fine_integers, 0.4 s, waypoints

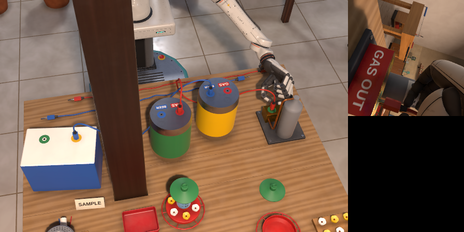R 761 496 125, 80 -52 -32, 57 81 12, 4, tips 24 47 155, 26 82 157, 9 62 105, -14 57 93, -30 55 84. Base. Camera 1821 -163 1563, -59 13 -79, 19 98 1
76134,49596,12482,6520,17881,-3077,412,2438,4673,15455,2551,8217,15683,934,6212,10513,-1396,5722,9338,-3020,5543,8450,0,0,0

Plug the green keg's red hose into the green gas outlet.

76119,49516,11642,6528,17939,-3080,0,2566,5452,15274,2703,7545,15460,925,6230,10544,-1404,5721,9357,-2920,5543,8450,-26,-48,0
